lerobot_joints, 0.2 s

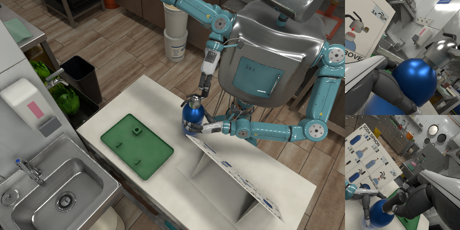R joints 148 50 -111 138 85 -75 88, 389 -168 327, 9 2 -100, 100 0 9, 25, tips 15 27 124, 24 67 126, 6 67 125. L joints 56 15 -83 88 37 -2 102, 428 -186 137, -33 -94 -12, -94 33 1, 94, tips 15 10 124, 21 -100 125, 4 -99 127. Torso joints 352. Camera 1001 -14 1030, -50 -24 -83, -46 89 2
{"right_j1.pos": 148.1, "right_j2.pos": 49.8, "right_j3.pos": -111.5, "right_j4.pos": 138.1, "right_j5.pos": 84.6, "right_j6.pos": -75.1, "right_j7.pos": 88.1, "right_grip.pos": 26, "right_thumb_x.pos": 15.0, "right_thumb_y.pos": 26.7, "right_thumb_z.pos": 124.1, "right_index_x.pos": 24.1, "right_index_y.pos": 67.1, "right_index_z.pos": 125.6, "right_middle_x.pos": 6.5, "right_middle_y.pos": 66.5, "right_middle_z.pos": 125.0, "left_j1.pos": 56.5, "left_j2.pos": 14.8, "left_j3.pos": -82.6, "left_j4.pos": 88.3, "left_j5.pos": 37.0, "left_j6.pos": -1.7, "left_j7.pos": 102.0, "left_grip.pos": 98, "left_thumb_x.pos": 14.8, "left_thumb_y.pos": 9.6, "left_thumb_z.pos": 123.8, "left_index_x.pos": 20.7, "left_index_y.pos": -100.1, "left_index_z.pos": 125.4, "left_middle_x.pos": 4.4, "left_middle_y.pos": -99.3, "left_middle_z.pos": 126.9, "t1.pos": 351.9}

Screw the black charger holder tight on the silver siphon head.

{"right_j1.pos": 148.5, "right_j2.pos": 44.6, "right_j3.pos": -111.7, "right_j4.pos": 137.4, "right_j5.pos": 85.4, "right_j6.pos": -80.2, "right_j7.pos": 99.3, "right_grip.pos": 23, "right_thumb_x.pos": 16.0, "right_thumb_y.pos": 30.7, "right_thumb_z.pos": 123.1, "right_index_x.pos": 23.1, "right_index_y.pos": 65.1, "right_index_z.pos": 124.5, "right_middle_x.pos": 6.5, "right_middle_y.pos": 65.5, "right_middle_z.pos": 124.0, "left_j1.pos": 56.5, "left_j2.pos": 14.8, "left_j3.pos": -82.7, "left_j4.pos": 88.1, "left_j5.pos": 37.0, "left_j6.pos": -1.4, "left_j7.pos": 102.0, "left_grip.pos": 83, "left_thumb_x.pos": 12.5, "left_thumb_y.pos": -28.6, "left_thumb_z.pos": 126.9, "left_index_x.pos": 20.0, "left_index_y.pos": -79.5, "left_index_z.pos": 128.2, "left_middle_x.pos": 4.6, "left_middle_y.pos": -81.3, "left_middle_z.pos": 126.6, "t1.pos": 351.8}
